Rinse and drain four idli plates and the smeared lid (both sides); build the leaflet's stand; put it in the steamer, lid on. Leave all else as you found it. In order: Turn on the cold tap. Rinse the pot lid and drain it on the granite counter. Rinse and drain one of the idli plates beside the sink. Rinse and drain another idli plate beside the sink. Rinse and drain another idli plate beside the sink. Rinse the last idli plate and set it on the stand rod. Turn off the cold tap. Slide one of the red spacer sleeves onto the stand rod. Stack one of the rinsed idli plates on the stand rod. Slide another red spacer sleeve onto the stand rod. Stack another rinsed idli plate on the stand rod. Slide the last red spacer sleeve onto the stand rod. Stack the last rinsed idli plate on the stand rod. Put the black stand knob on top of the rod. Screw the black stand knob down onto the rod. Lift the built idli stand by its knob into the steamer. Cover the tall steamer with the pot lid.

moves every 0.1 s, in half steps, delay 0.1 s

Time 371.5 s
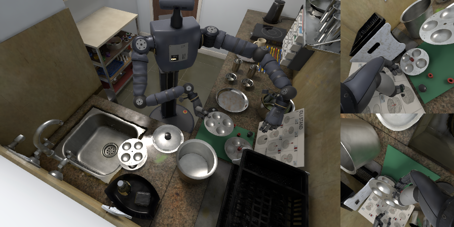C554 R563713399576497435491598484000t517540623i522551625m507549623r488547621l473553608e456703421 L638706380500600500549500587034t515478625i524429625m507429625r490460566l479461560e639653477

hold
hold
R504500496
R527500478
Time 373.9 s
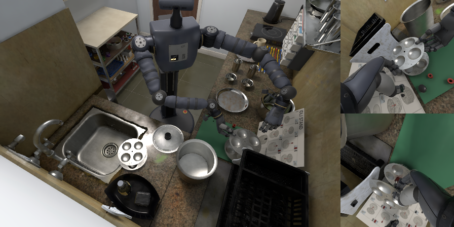C554 R596718371577496436492599485000t517540623i521552625m507549623r487547621l473553608e486689417 L638706380500600500549500587034t515478625i524429625m507429625r490460566l479461560e639653477

R500500500
hold
R498500500t498538478r501496498
hold
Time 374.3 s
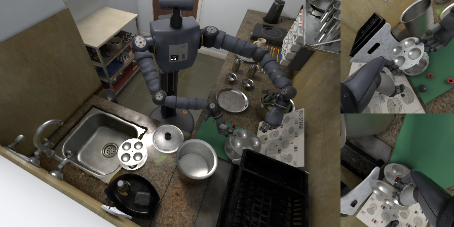C554 R596718371577496436492599485000t517540623i521552625m507549623r487547621l473553608e486689417 L638706380500600500549500587034t515478625i524429625m507429625r490460566l479461560e639653477

hold
R500504500498500500500
R500508500e502492496
R500510500498500500500e502488494
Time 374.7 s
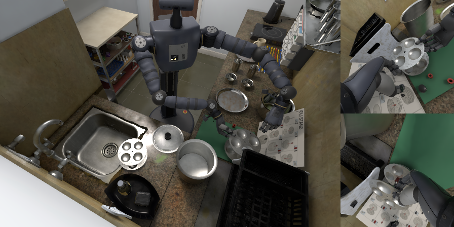C554 R596719371577496436492598484000t517540623i521551625m507549623r488547621l473553608e486689417 L638706380500600500549500587034t515478625i524429625m507429625r490460566l479461560e639653477

R498510498e500490494
R498514500
R498514500
R500514502
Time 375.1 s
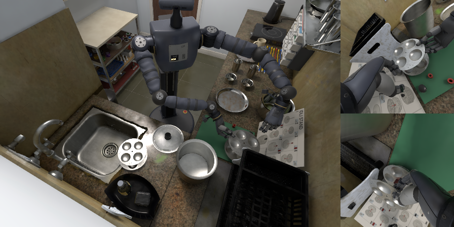C554 R596722371577496436492598484000t517540623i521552625m507549623r488547621l473553608e487688417 L638706380500600500549500587034t515478625i524429625m507429625r490460566l479461560e639653477

R500512500
R500508500
hold
hold
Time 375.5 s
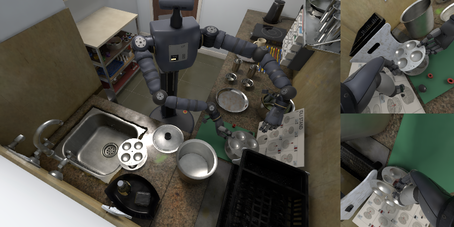C554 R596724371577496436492598484000t517540623i521551625m507549623r488547621l473553608e487689417 L638706380500600500549500587034t515478625i524429625m507429625r490460566l479461560e639653477

hold
hold
hold
R500496500
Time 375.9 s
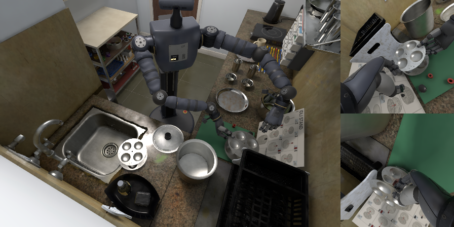C554 R596724371577496436492598484000t517540623i521551625m507549623r488547621l473553608e487689417 L638706380500600500549500587034t515478625i524429625m507429625r490460566l479461560e639653477

hold
hold
hold
R500518502t497538477
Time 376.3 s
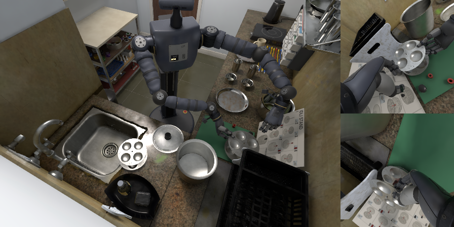C554 R596724371577496436492598484000t517540623i521551625m507549623r488547621l473553608e487689417 L638706380500600500549500587034t515478625i524429625m507429625r490460566l479461560e639653477

R498536502
R498544502
R500540502502500504500
R500528502509500511500
